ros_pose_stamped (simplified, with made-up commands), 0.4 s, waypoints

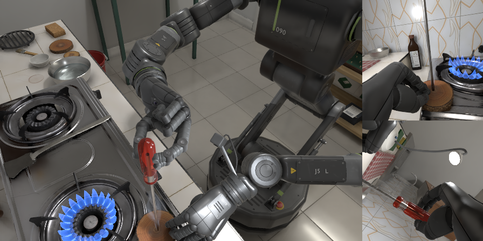R 712 146 344, 88 48 -3, -48 88 0, 17, tips 14 31 124, 23 63 125, 6 63 125, -10 43 56, -22 41 51. L 689 167 100, 49 -42 -76, -87 -32 -38, 0, tips 14 -42 123, 22 -51 126, 4 -50 125, -13 -51 122, -28 -53 109. Base. Camera 837 375 683, -45 -54 -72, -77 64 -1
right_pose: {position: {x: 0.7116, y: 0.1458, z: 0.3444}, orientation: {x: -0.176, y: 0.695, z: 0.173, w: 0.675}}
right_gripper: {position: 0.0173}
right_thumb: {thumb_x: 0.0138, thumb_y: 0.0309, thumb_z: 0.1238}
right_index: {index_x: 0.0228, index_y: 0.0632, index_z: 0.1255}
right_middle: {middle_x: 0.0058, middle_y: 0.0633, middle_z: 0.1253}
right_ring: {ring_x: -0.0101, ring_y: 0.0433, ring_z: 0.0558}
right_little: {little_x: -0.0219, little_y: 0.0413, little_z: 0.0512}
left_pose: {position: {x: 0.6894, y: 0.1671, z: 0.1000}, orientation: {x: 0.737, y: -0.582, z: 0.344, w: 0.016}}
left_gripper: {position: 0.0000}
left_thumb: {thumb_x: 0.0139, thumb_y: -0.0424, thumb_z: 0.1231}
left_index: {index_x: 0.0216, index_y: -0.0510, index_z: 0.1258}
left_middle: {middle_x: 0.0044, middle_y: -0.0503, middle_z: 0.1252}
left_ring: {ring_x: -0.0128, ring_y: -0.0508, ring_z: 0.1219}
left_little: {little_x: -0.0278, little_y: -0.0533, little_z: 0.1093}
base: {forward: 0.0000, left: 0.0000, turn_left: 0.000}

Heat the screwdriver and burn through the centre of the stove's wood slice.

right_pose: {position: {x: 0.7130, y: 0.1454, z: 0.3382}, orientation: {x: -0.178, y: 0.698, z: 0.171, w: 0.673}}
right_gripper: {position: 0.0027}
right_thumb: {thumb_x: 0.0178, thumb_y: 0.0559, thumb_z: 0.1138}
right_index: {index_x: 0.0215, index_y: 0.0511, index_z: 0.1215}
right_middle: {middle_x: 0.0052, middle_y: 0.0510, middle_z: 0.1195}
right_ring: {ring_x: -0.0103, ring_y: 0.0436, ring_z: 0.0555}
right_little: {little_x: -0.0212, little_y: 0.0405, little_z: 0.0520}
left_pose: {position: {x: 0.6892, y: 0.1666, z: 0.0958}, orientation: {x: 0.738, y: -0.581, z: 0.341, w: 0.019}}
left_thumb: {thumb_x: 0.0142, thumb_y: -0.0434, thumb_z: 0.1226}
left_index: {index_x: 0.0212, index_y: -0.0481, index_z: 0.1254}
left_middle: {middle_x: 0.0044, middle_y: -0.0493, middle_z: 0.1250}
left_ring: {ring_x: -0.0128, ring_y: -0.0517, ring_z: 0.1220}
left_little: {little_x: -0.0278, little_y: -0.0532, little_z: 0.1093}
base: {forward: 0.0002, left: 0.0001, turn_left: 0.000}
